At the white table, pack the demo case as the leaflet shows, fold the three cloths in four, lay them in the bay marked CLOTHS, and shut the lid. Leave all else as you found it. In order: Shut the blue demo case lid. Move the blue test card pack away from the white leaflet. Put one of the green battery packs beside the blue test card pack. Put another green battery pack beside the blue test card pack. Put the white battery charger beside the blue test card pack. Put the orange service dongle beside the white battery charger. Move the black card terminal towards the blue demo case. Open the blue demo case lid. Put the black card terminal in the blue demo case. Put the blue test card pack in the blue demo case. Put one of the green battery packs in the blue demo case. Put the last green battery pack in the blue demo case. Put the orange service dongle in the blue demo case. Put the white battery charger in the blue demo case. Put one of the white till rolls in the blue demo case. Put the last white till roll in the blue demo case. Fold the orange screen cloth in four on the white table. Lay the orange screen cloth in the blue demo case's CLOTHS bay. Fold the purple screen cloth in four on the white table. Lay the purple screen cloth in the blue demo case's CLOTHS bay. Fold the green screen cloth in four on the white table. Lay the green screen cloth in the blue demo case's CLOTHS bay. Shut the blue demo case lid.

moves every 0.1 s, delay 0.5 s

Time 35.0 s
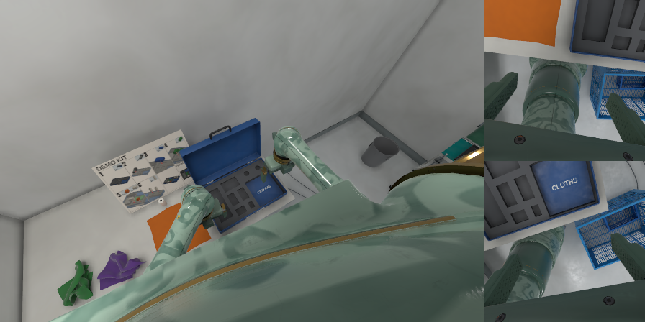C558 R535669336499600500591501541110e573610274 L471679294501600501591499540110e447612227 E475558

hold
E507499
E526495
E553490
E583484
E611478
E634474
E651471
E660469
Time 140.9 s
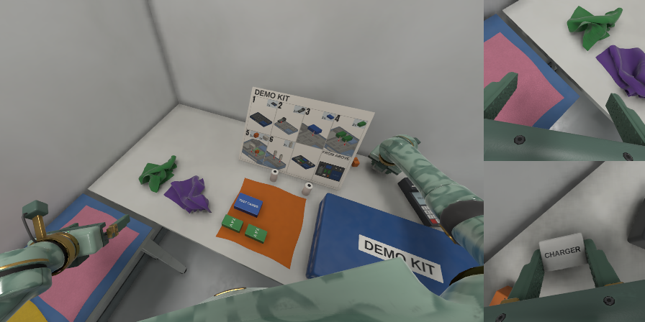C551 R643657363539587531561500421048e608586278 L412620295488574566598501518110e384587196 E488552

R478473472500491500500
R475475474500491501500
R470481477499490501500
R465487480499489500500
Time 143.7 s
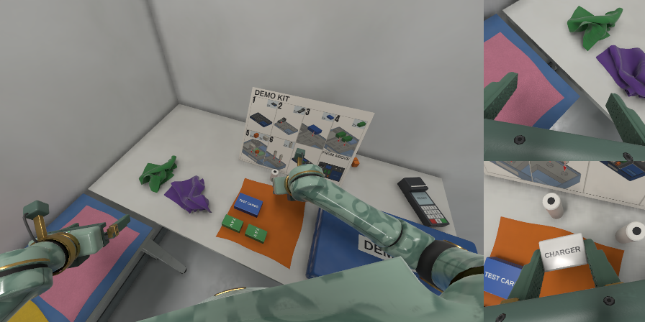C551 R535642333496587550600500509048e596603265 L412620295488574566598501518110e385587196 E488552

R501502500
hold
hold
hold
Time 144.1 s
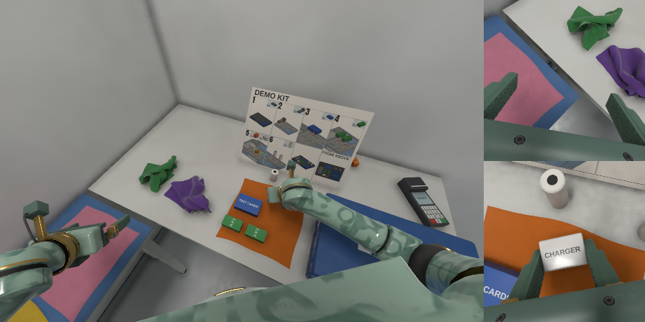C551 R533656334495587550600500510048e594604263 L412620295488574566598501518110e384587196 E488552

R500500500500500500518
hold
hold
hold
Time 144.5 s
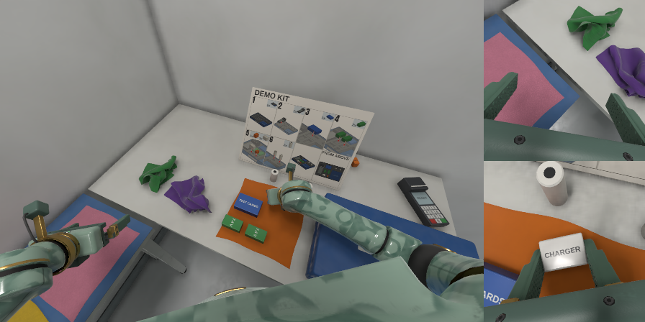C551 R533658334495587550599500511048e594604263 L412620295488574566598501518110e384587196 E488552

hold
hold
R501493498e504498502
R501485497
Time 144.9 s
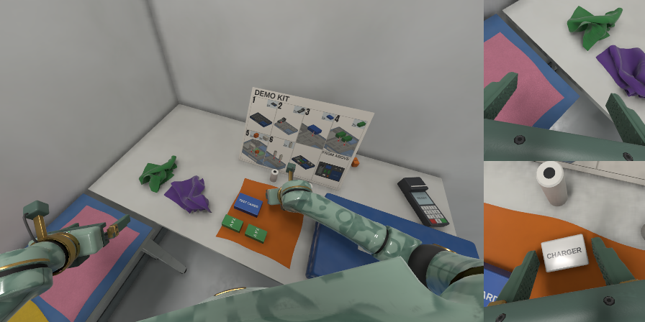C551 R533658334495587550599500511066e594604263 L412620295488574566598501518110e384587196 E488552

R501475495
R502466494
R509465493501501500500
R518468493
R528475493501501500500e529482495
R536482494502501500500
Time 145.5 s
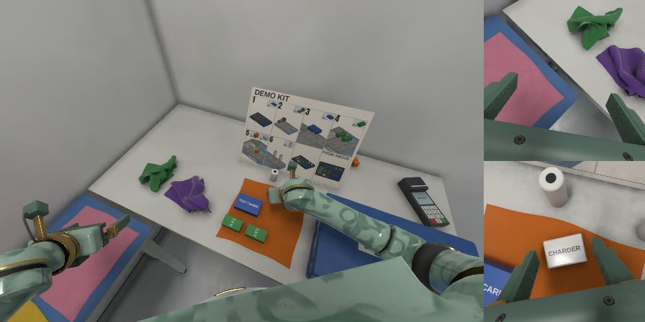C551 R533655333495587550599500511066e595603263 L412620295488574566598501518110e384587196 E488552

R541483494502501500500
R542485494502501500500
R542485494502501500500
R542485494502501500500
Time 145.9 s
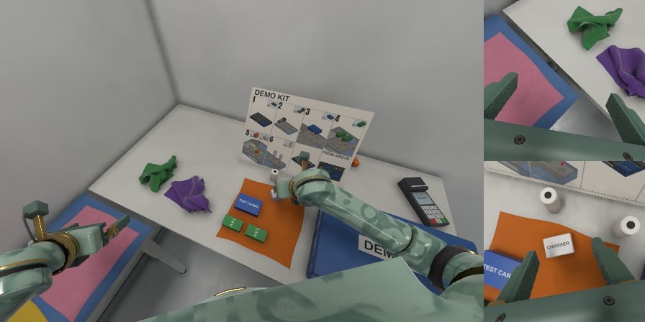C551 R539639329495586551600500510066e600601262 L412620295488574566598500518110e384587196 E488552

R542488496502501500500
R541490499502501500497
R535494503502501500500e519435510
R527498506502501500500e508437525
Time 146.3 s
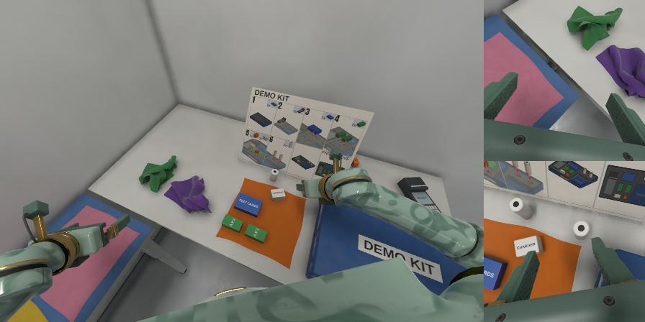C551 R557632327496584554600500508066e617588257 L412620295488574566598500518110e384587196 E488552

R522500506502500500500e497432539
R526500508502500500497e490438535
R537501510e491455518
R544501511502501500497e495471504
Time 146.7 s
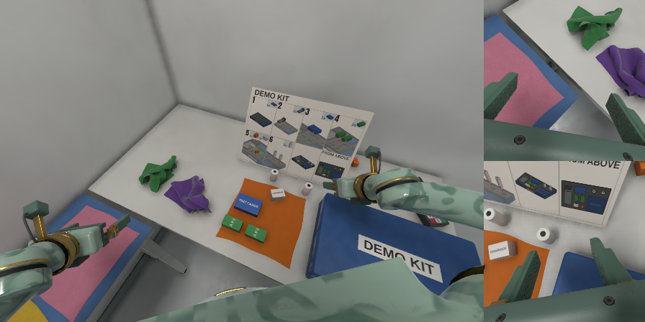C551 R576627325496583556600500506063e633561254 L412620295488574566598501518110e384587196 E488552

R545501511503501500500e498482498
R545502512503501500497
R544502512502501500500
R541503513502501500497
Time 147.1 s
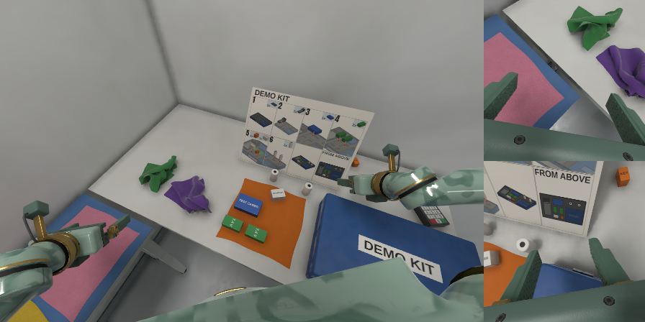C551 R588627328496581559600500506060e633533267 L412620295488574566598500518110e385587196 E488552

R536506515503501499500
R525506513502501499497
R511502506
R502500501500501500497e502506495
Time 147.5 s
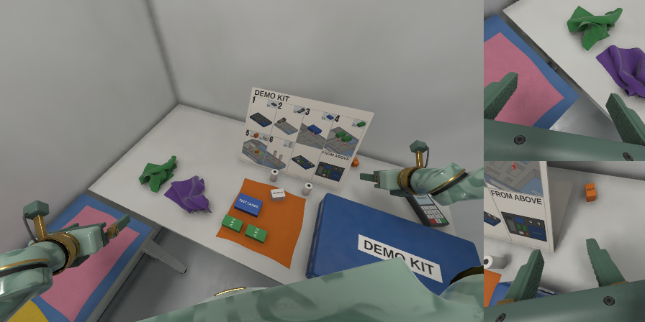C551 R608628333497578562600501505054e632524267 L412620295488574566598501518110e384587196 E488552

Re503506492
R500502504501500500497
R502512516
R503521527501500500500
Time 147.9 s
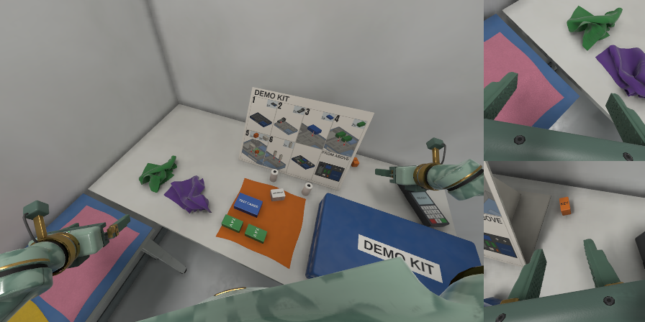C551 R621630339498577564600500504048e633528264 L412620295488574566598501518110e384587196 E488552

R504523527501501500500e499553495
R503521524e496549496
R498522527501500500500
R497524530501500500500
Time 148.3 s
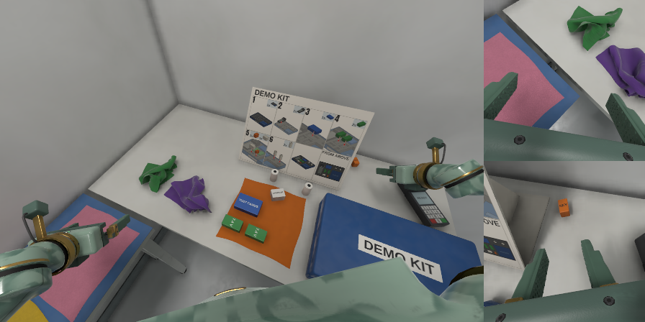C551 R621631341498576565600500504042e634530262 L412620295488574566598501518110e384587196 E488552

R497521527501500500500
R498514519
R499507510501500499500
R500502504
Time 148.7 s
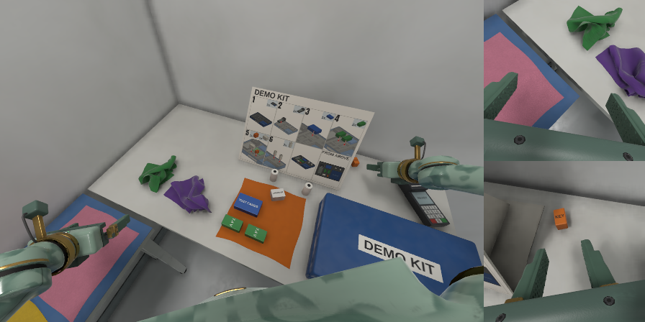C551 R622641352498575566600500503042e634550261 L412619295488574566598501518110e384587196 E488552

hold
hold
hold
R500502501
